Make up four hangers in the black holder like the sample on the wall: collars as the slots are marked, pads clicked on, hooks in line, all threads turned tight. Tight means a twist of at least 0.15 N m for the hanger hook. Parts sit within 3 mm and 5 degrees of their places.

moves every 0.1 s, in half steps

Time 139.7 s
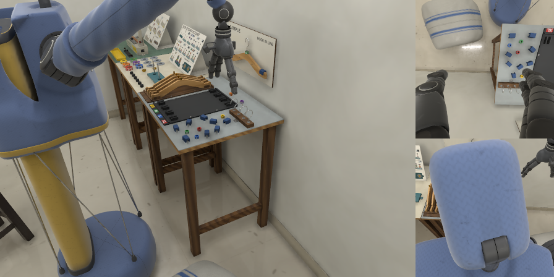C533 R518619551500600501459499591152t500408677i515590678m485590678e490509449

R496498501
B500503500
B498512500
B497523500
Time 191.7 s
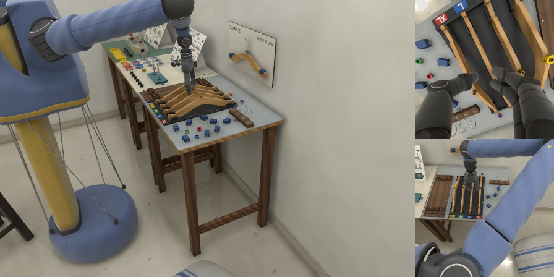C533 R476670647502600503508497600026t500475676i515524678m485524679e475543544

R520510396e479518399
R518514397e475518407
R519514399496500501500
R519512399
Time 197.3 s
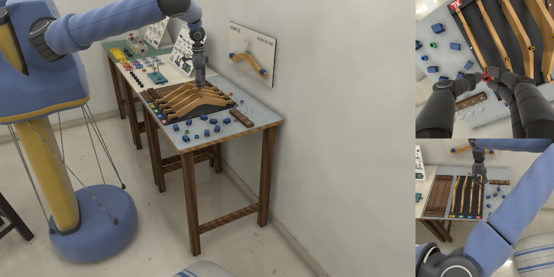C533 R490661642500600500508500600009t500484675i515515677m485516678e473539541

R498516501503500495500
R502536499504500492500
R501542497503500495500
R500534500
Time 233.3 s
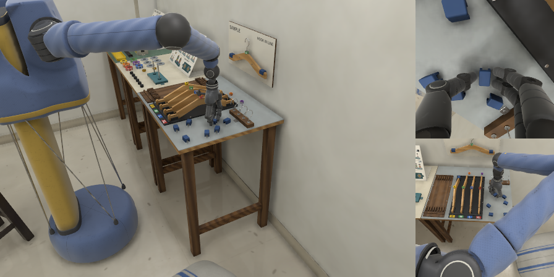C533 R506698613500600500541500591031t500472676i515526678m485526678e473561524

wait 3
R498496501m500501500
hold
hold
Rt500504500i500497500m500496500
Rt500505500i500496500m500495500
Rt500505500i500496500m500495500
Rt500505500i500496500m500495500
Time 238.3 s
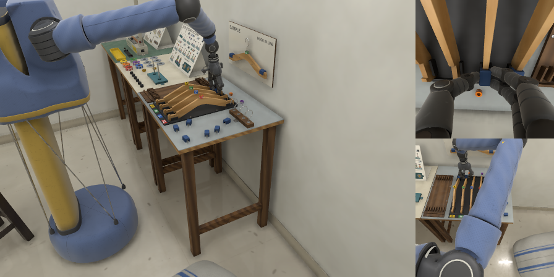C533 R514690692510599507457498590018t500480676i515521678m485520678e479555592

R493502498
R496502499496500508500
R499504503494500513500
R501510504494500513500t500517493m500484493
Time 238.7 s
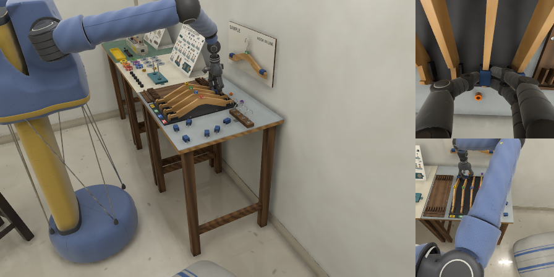C533 R513691692504600504457498590018t500480676i515521678m485520678e479556594

R501512504495500510500
R500514500
R500518500
R500518500
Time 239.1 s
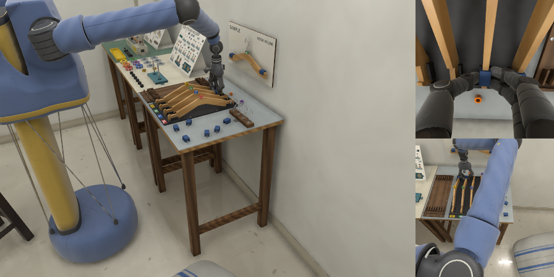C533 R514692692500600503457498590018t500480676i515520677m485520677e479558597

Rt500518493m500486496
R500510500
R500504500
R498500501
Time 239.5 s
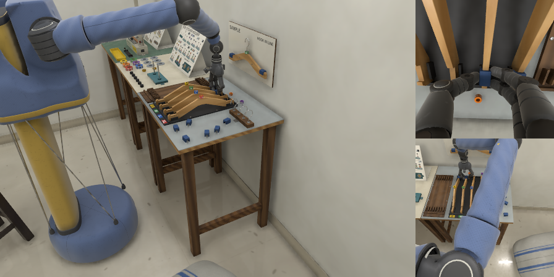C533 R514692692500600502457498590018t500480676i515520677m485520678e479558597

R498496501
R498496501
hold
hold
Rt500509497i500493498m500492498
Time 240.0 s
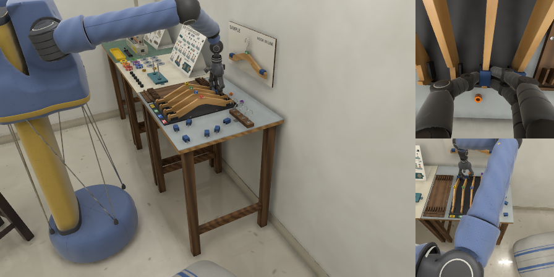C533 R514692692500600502457498590018t500480676i515521678m485520678e479558597

Rt500499500i500499500m500499500
Rt500499500i500501500m500501500
Rt500498500i500503500m500503500
Rt500497500i500504500m500504500
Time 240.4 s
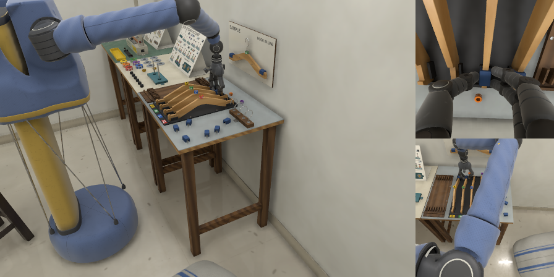C533 R514692692500600502457498590024t500477676i515523678m485523678e479558597

hold
Rt500497500m500503500
Ri500501500
Rt500498500i500501500
hold
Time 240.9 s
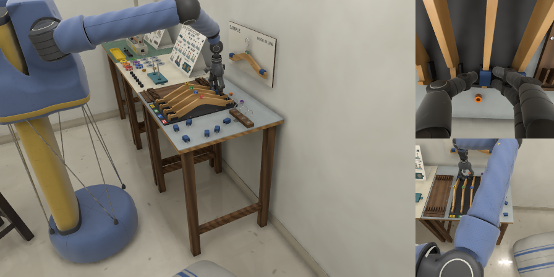C533 R514692692500600502457498590031t500473676i515526678m485526678e479558597

R496482501t500499500e497490509
R498456501
R500440487
R500446462498496501500
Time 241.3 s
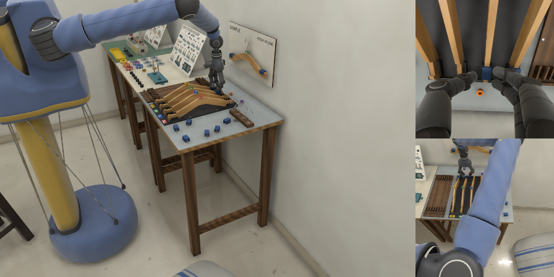C533 R514683689501600502456498590031t500473676i515526678m485526678e479552595

R505462433498492501500
R507478413498490501500e504480429
R510486404498490501500e502480423
R510490404498490501500e501488422
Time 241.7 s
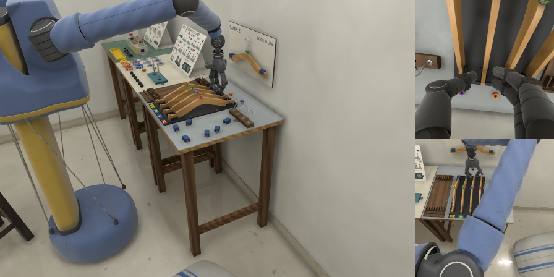C533 R516679671501600502450499586031t500473676i515526678m485526678e479546580

R509492402498490501500
R509492402499490503500e502520406
R509492400498490501500e501524407
R509494400498490501500e495512415
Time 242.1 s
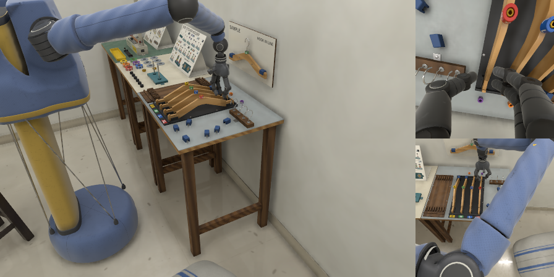C533 R519678649500600501443499582031t500473676i515526678m485527678e479547559

R510492404498490501500e489498423
R509492402498490501500e485494425
R509494402498488501500e487512422
R509498402498488501500e487530418
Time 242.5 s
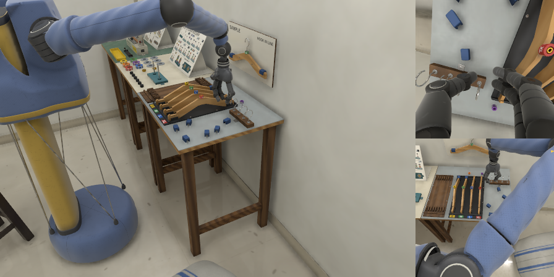C533 R521677628500600501437499577031t500473676i515526678m485526678e475547541

R507516409498490501500e489534428
R507534426498494501500
R504544450497496499500
R501542477
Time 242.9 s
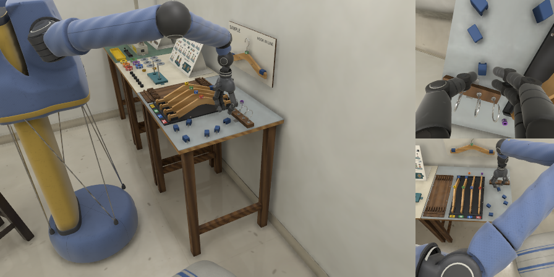C533 R523685613500600500433500574031t500473676i515526678m485526678e473553528

R497530492500498500500
R497512499
hold
hold
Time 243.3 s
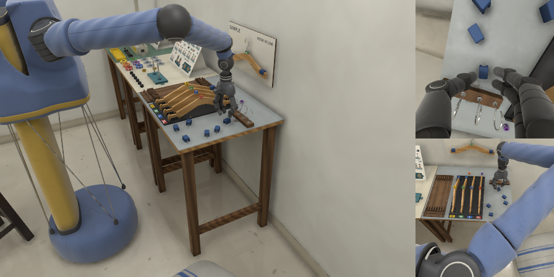C533 R523688613500600500433500574031t500473676i515526678m485526678e473555528

hold
R503510501
R507526502
R505534503
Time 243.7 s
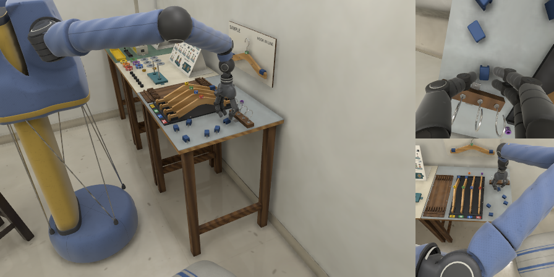C533 R524692613499600500433500574031t500473676i515526678m485526678e474557529

R501530504e507516515
R498526501
R496520499
R496510501
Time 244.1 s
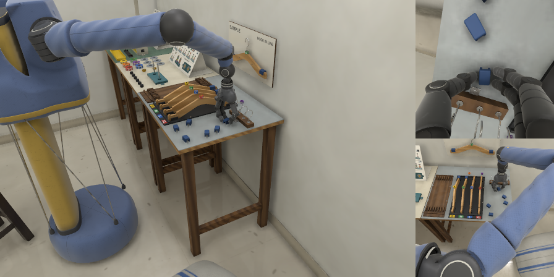C533 R524698613499600500433500574031t500473676i515526678m485526678e475560531

hold
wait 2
Rt500504500i500495500m500495500
hold
Rt500504500i500495500m500495500
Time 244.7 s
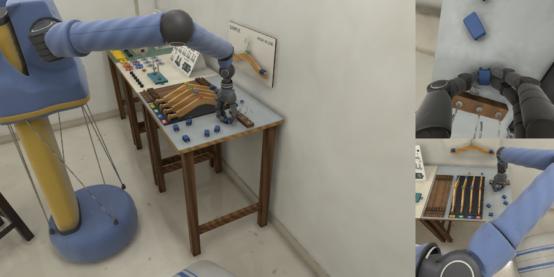C533 R524698613500600500433500574025t500475676i515523678m485523678e475560531

Rt500504500i500495500m500494500
Rt500504500i500495500
Rt500503499i500497499m500497499
Rt500510496i500493497m500493497
Rt500517493i500487495m500487495
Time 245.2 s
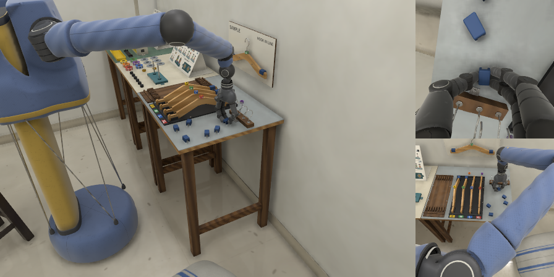C533 R524698613500600500433500574020t500477676i515520678m485520678e475560531

R498490501t500519492i500486494m500486494
R498476501i500485494m500485494
R496462501
R496452501
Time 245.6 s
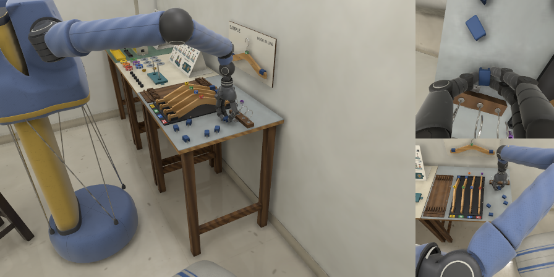C533 R524694613500600500433500574018t500479676i515519678m485519678e474558530

R497440503500502500500
R499424511e494464502
R501418529499504498500e497458516
R503424554501510497500
